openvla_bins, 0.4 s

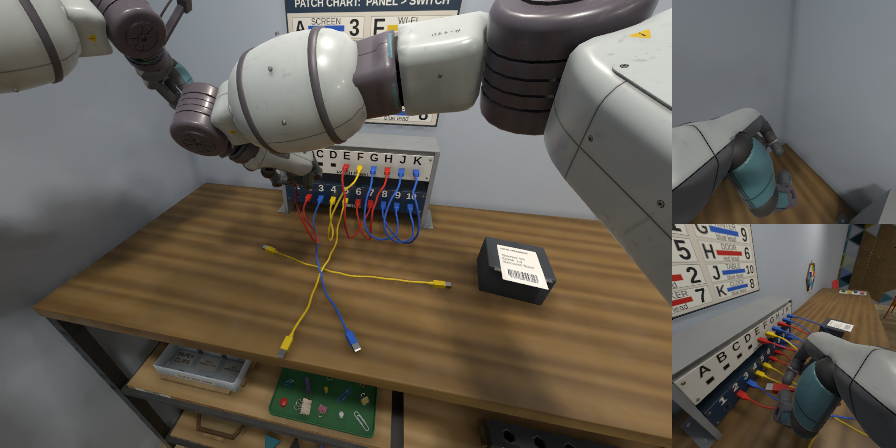R -92 -90 637, -1 41 91, 100 -1 2, 2, tips 25 42 133, 27 71 136, 9 56 79. L -324 -268 650, 33 43 84, 81 32 -48, 14, tips 24 -34 133, 26 -83 135, 8 -54 93. Base. Head -5 34. Camera 456, 0 -83 -56

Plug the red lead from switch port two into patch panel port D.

166 112 140 128 174 160 0 128 128 128 128 128 128 128 128 128 128 128 128 128 128 128 31 128 128 128 128 128 128 128 128 128 128 128 128 128 128
